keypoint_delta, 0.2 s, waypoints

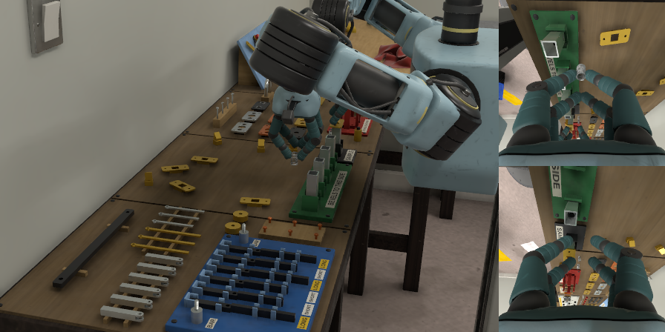R 168 455 1463, 3 98 22, -99 0 13, 23, tips 19 -20 131, 19 20 131, -19 18 131, -19 -17 131. L 97 464 1274, 4 97 23, -97 -1 25, 8, tips 19 11 131, 19 -13 131, -19 -6 128, -19 5 128. Base. Camera 573, 1 37 93, 100 -2 0

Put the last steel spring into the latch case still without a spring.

R476511543481499513490499491t500500500i500501500m500502500r500497500 L524486472512501497496500500t500488495i500517492m500510495r500490494 B500500500
